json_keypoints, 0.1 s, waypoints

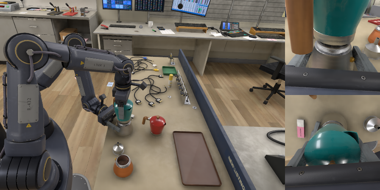R 444 -50 129, 0 0 -100, -58 -81 0, 85. L 443 -49 41, 47 -88 -11, -88 -47 0, 80. Base. Camera 198 -618 638, 43 71 -56, 87 -49 5
{"right": {"points": [444.2, -49.4, 248.9, 474.8, -6.9, 128.8, 413.3, -92.2, 129.0]}, "left": {"points": [386.5, 56.3, 53.5, 398.7, -72.6, 40.8, 487.1, -25.2, 41.0]}, "base": [0.0, 0.0, 0.000]}

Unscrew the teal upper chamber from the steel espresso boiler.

{"right": {"points": [443.9, -49.9, 273.4, 471.6, -11.4, 153.3, 415.8, -88.5, 153.4]}, "left": {"points": [386.3, 56.9, 51.9, 402.0, -69.5, 36.5, 482.3, -26.7, 36.3]}, "base": [-0.1, -0.5, 0.000]}
